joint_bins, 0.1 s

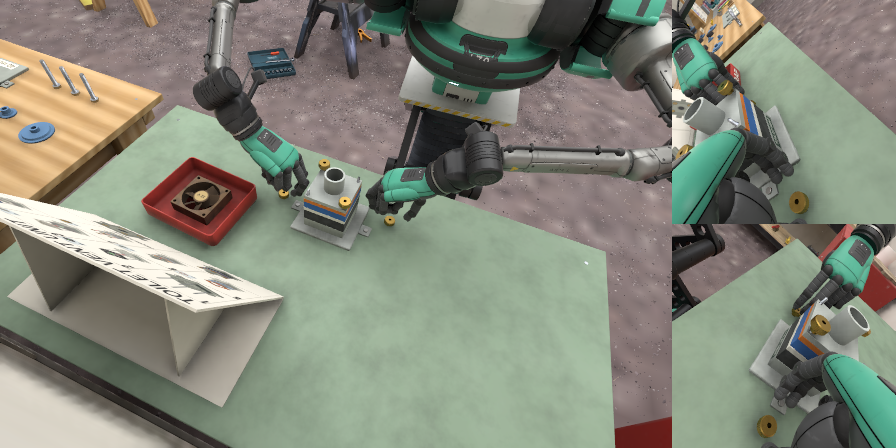R joints 71 85 -75 107 120 -65 -75, 408 -309 862, 1 0 -100, 8 100 0, 42, tips 15 18 124, 24 75 125, 7 75 125, -10 41 66, -21 39 59. L joints 89 29 -93 106 93 -49 -24, 396 -77 863, 1 -1 -100, 9 100 0, 42, tips 15 -18 124, 24 -75 126, 7 -76 125, -10 -40 66, -22 -39 59. Torso joints 224. Camera 878 -85 1421, -59 -13 -80, -30 95 7

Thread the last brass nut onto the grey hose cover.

126 127 127 127 127 130 126 89 128 130 128 128 126 128 128 126 128 128 128 128 128 128 128 125 127 127 125 127 130 126 89 128 126 128 128 130 128 128 130 128 128 128 128 128 128 128 128
